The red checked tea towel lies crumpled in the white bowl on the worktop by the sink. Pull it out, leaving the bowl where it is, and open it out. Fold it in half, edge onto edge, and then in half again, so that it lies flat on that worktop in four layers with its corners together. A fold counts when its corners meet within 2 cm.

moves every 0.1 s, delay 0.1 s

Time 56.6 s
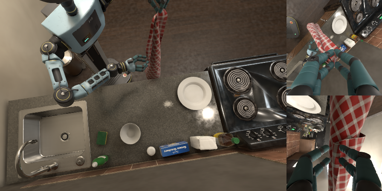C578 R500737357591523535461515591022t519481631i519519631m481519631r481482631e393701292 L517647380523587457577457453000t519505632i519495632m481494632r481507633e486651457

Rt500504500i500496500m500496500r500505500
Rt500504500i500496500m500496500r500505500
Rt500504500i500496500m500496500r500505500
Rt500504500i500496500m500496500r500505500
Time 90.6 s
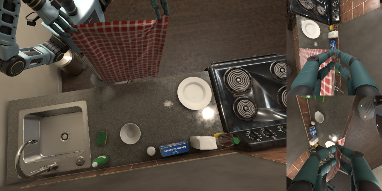C578 R423645349543588479470536589000t518500630i519510632m481512631r481499629e361646316 L517641367539565435505428431000t518505632i519494632m481494632r481507633e488654461

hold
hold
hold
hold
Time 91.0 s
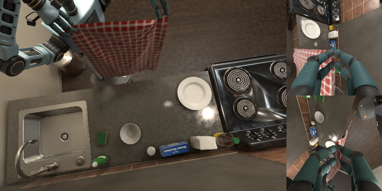C578 R423645349543588479470536589000t518500630i519510632m481512631r481499629e361646316 L517641367539565435505428431000t518505632i519494632m481494632r481507633e488654461

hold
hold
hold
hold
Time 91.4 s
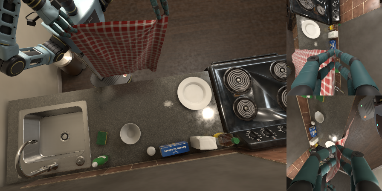C578 R423645349543588479470536589000t518500630i519510632m481512631r481499629e361646316 L517641367539565435505428431000t518505632i519494632m481494632r481507633e488654461

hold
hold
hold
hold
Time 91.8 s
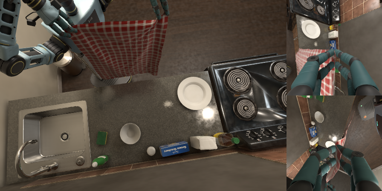C578 R423645349543588479470536589000t518500630i519510632m481512631r481499629e361646316 L517641367539565435505428431000t518505632i519494632m481494632r481507633e488654461

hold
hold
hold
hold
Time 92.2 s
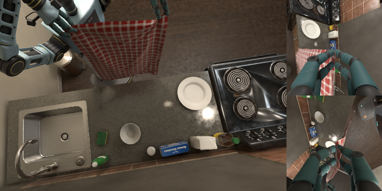C578 R423645349543588479470536589000t518500630i519510632m481512631r481499629e361646316 L517641367539565435505428431000t518505632i519494632m481494632r481507633e488654461

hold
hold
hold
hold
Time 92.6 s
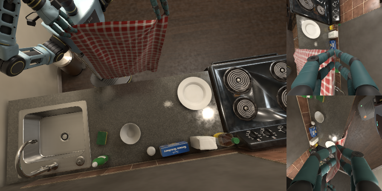C578 R423645349543588479470536589000t518500630i519510632m481512631r481499629e361646316 L517641367539565435505428431000t518505632i519494632m481494632r481507633e488654461

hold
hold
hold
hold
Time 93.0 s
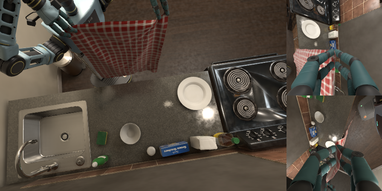C578 R423645349543588479470536589000t518500630i519510632m481512631r481499629e361646316 L517641367539565435505428431000t518505632i519494632m481494632r481507633e488654461

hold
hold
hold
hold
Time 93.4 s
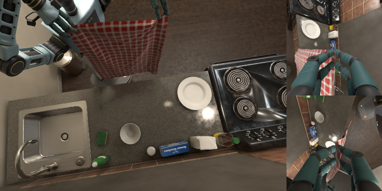C578 R423645349543588479470536589000t518500630i519510632m481512631r481499629e361646316 L517641367539565435505428431000t518505632i519494632m481494632r481507633e488654461

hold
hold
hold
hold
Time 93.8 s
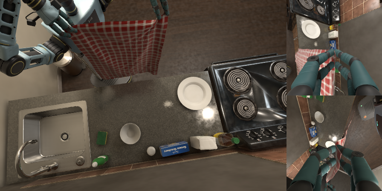C578 R423645349543588479470536589000t518500630i519510632m481512631r481499629e361646316 L517641367539565435505428431000t518505632i519494632m481494632r481507633e488654461

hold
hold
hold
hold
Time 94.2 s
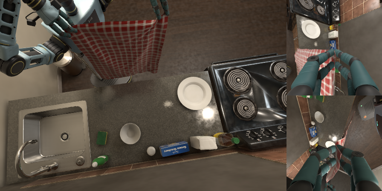C578 R423645349543588479470536589000t518500630i519510632m481512631r481499629e361646316 L517641367539565435505428431000t518505632i519494632m481494632r481507633e488654461

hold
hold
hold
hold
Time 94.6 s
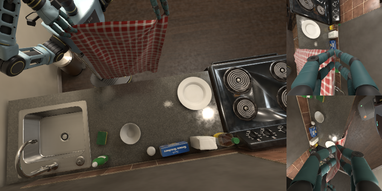C578 R423645349543588479470536589000t518500630i519510632m481512631r481499629e361646316 L517641367539565435505428431000t518505632i519494632m481494632r481507633e488654461

R497505500500501501500 L497505500
R496512499499503502500 L495512498
R494521498497505504500 L494522496
R493528497496507506500 L493528495501500499500
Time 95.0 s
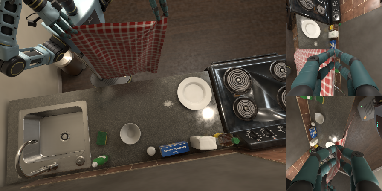C578 R422648348541588478471536589000t518500630i519510632m481512631r481499629e360646316 L517643366539565435505428431000t518505632i519494632m481494632r481507633e489654462

R492532497495508507500e494504496 L492532495
R491533496496508507500 L491534494501500499500
R492530493495508507500 L492531490500500499500e504506505
R494526488495507507500 L494527486e503503499
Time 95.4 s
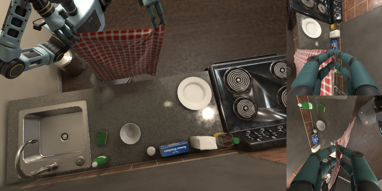C578 R420658347533589470476539589000t518500630i519510632m481512631r481499629e359648314 L515654364540565435504428431000t518505632i519494632m481494632r481507633e491658465

R498521481495507506500e496505496 L497521479499500499500
R501517475495506505500e494505497 L500517474499501499500
R502514471495506505500e493504498 L501514470498501498500
R502512470494505505500e494503497 L502512469497501498500
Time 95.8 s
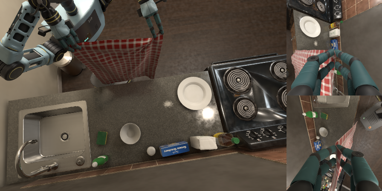C578 R420666340524589462481543588000t518500630i519510632m481512631r481499629e358649313 L514661357541563434503427432000t518505632i519494632m481494632r481507633e492658463

R502512470494506505500e495503497 L501512470497501498500
R502512471494506504500e496503497 L501511471497501498500
R503511471494505504500e497505496 L502510470497501498500
R503509470494504503500e498506495 L503509469496501498500
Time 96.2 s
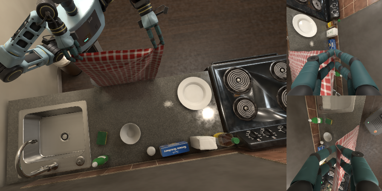C578 R421670329516588455484547587000t518500630i519510632m481512631r481499629e356651312 L515665346542560432500425434000t518505632i519494632m481494632r481507633e493658456

R504508468493503502500e498507493 L503507468495501498500
R504506467493503501500 L504506468495502498500
R504505467493502500500 L504504468494502498500
R504504467493502500500 L504504468494502498500
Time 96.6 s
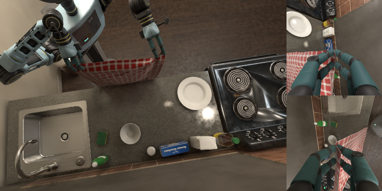C578 R422673318512585448486553584000t518500630i519510632m481512631r481499629e355653310 L517668335542557429498422437000t518505632i519494632m481494632r481507633e493659449

R504504467493501500500 L504504468494501498500
R504504467493501501500 L504504468494501498500
R504507468494501500500 L504506469494502497500
R504509470494501500500 L503509470493502497500
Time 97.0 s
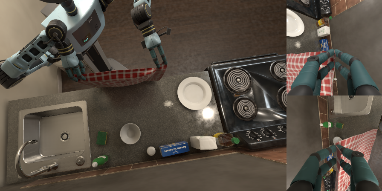C578 R424674306511581442487559580000t518500630i519510632m481512631r481499629e354656306 L519669324542551425496418442000t518505632i519494632m481494632r481507633e493660440

R504512472495501499500 L503512472493503497500
R504514473495501500500e496511493 L504515474493503498500
R504516474495500499500 L504516476493503498500
R504516474 L504517476492503497500
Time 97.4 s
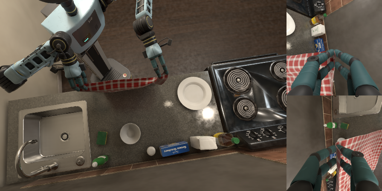C578 R426678296510578438488563577000t518500630i519510632m481512631r481499629e354661303 L520673313540545420492415448000t518504632i519494632m481494632r481507633e493663434

R503517474496500499500 L503517476492503497500
R503517474496500500500 L503517476492503497500
R503517475496500500500 L503518476493503498500
R503516477496500499500 L503517478493502498500
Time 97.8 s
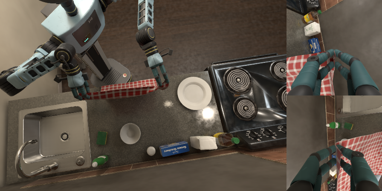C578 R427684286511575435488566574000t518500630i519510632m481512631r481499629e352665300 L522679304539536415488411456000t518504632i519494632m481494632r481507633e494667428

R503515480497500499500 L503516480494502499500
R503514482497500499500 L503516482494502499500
R502514483 L503515483495502499500
R503515483498500500500 L503515482495502499500
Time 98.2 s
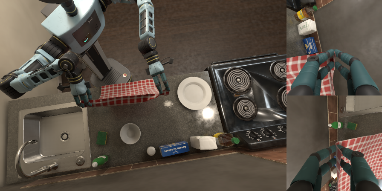C578 R428690279511573432489569572000t518500630i519510632m481512631r481499629e351670298 L523685297537530412485409462000t518504632i519494632m481494632r481507633e494672422

R502515482498500500500 L503515482495502499500e495514481
R503515482498500500500e500512494 L503516482495502499500
R502514482497500499500e500513494 L503515483495502499500
R502514483 L503515484495502499500
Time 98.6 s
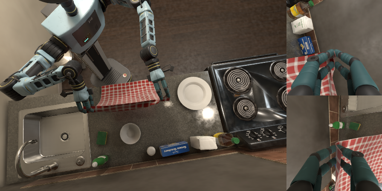C578 R429695272511572431489570571000t518500630i519510632m481512631r481499629e350673297 L524690290535525410484407467000t518504632i519494632m481494632r481507633e493677416

R502512486 L502512486495501499500
R501509489498500500500 L501510490496501499500
R501505494 L500506495
hold
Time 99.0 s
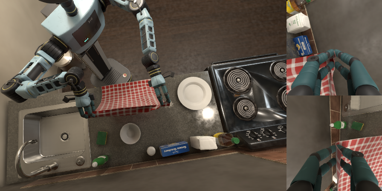C578 R430699266512570430489571569000t518500630i519510632m481512631r481499629e350677295 L525694284534521408482406472000t518504632i519494632m481494633r481507633e491682411

hold
hold
hold
hold
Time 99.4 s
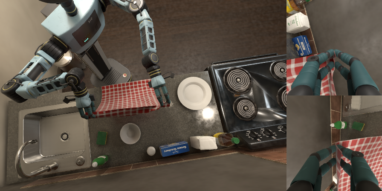C578 R430699266512570429489572569000t518500630i519510632m481512631r481499629e350677295 L525695284534520408482406472000t518504632i519494632m481494633r481507633e491683410

hold
hold
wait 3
R498493509501499500500 L499494509501499500500
R497486516 L498487516503499501500
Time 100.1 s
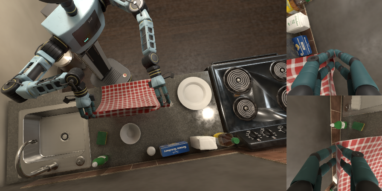C578 R430699266512570429489572569000t518500630i519510632m481512631r481499629e350677295 L525694284534521408482406472000t518504632i519494632m481494633r481507633e491683411

R496476527502498500500 L497477526505498502500
R495469535503498501500 L495470534507497502500
R494465540504498501500 L494466540508497503500
R494463541504497501500 L493465541509497503500
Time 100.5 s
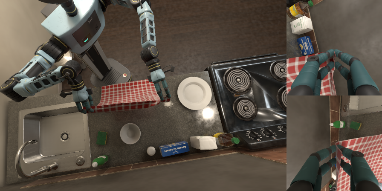C578 R429692274513571431487570570000t518500630i519510632m481512631r481499629e350675296 L524687292536526411485407466000t518504632i519494632m481494632r481507633e493677416

R494463541504496501500e505477511 L493466541510497503500
R494464539505495502500 L494467539510497503500
R494465538505494502500 L494468538511497503500
R494466538506493502500 L494468538511497504500
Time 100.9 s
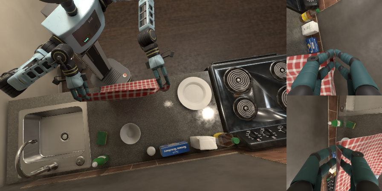C578 R427680287515575435483566573000t518500630i519510632m481512631r481499629e351668299 L522677305538537415489411456000t518505632i519494632m481494632r481507633e494668426

R494467538506492502500 L494468538512497504500
R494468538506492502500 L494469537511497504500
R494471535505493502500 L494472534511497503500
R494474531504493501500e502483513 L494475530510497503500
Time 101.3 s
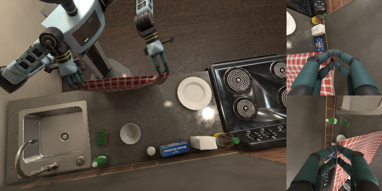C578 R425669299519579442475561575000t518500630i519510632m481512631r481499629e353661303 L520667317539549422495416445000t518505632i519494632m481494632r481507633e492662433

R495479525503494501500e499484513 L495479525508497502500
R496482520502495500500e498486513 L496483521507498502500
R497485517502496500500e499489511 L497485519506498502500
R497486516501496500500e500490510 L498487517506498502500
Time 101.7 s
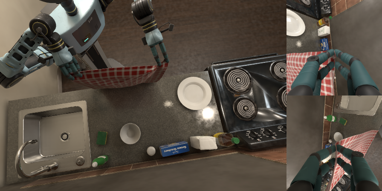C578 R424662307522581446470558575000t518500630i519510632m481512631r481499629e353656307 L519660325540557428498422438000t518505632i519494632m481494632r481507633e490658435

R498488514e500492508 L498488515505499502500
R498491512500498501500e500493507 L498491512504499501500
R498495508
R499497505500499500500 L499497504
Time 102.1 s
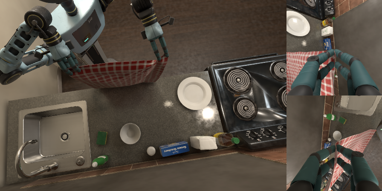C578 R423659312523582447467558575000t518500630i519510632m481512631r481499629e353653310 L518657329539561431501425434000t518505632i519494632m481494632r481507633e489656436

hold
R499499501
hold
hold
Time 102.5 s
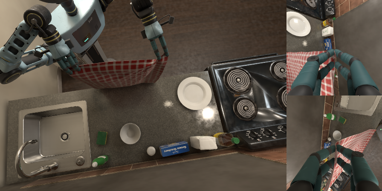C578 R423659312524582447467558575000t518500630i519510632m481512631r481499629e353653311 L518656329540562432501426433000t518505632i519494632m481494632r481507633e488656435

hold
hold
L500500502
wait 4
L500499502
hold
R499500500 L500500500
R500503497500501500500 L500503497499500500500
